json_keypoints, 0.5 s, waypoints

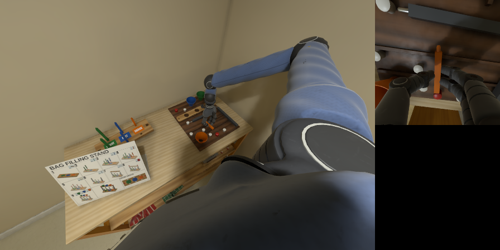R 554 -513 60, -14 -1 -99, 10 -100 0, 8, tips 0 -16 176, 15 14 178, -15 15 178. Base. Head -31 53. Camera 119 -49 865, 51 -31 -80, -52 -85 0
{"arm": {"points": [570.7, -511.2, 178.5, 552.8, -498.8, 59.7, 555.6, -527.1, 59.7], "thumb": [0.0, -16.3, 175.7], "index": [15.2, 14.2, 177.7], "middle": [-15.2, 15.1, 177.6]}, "base": [0.0, 0.0, 0.000], "head": [-0.548, 0.923]}

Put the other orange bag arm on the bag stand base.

{"arm": {"points": [590.0, -505.5, 219.4, 572.9, -494.2, 100.8, 573.2, -514.2, 100.5], "thumb": [0.0, -1.2, 169.0], "index": [15.2, 2.1, 172.5], "middle": [-15.2, 2.3, 172.7]}}
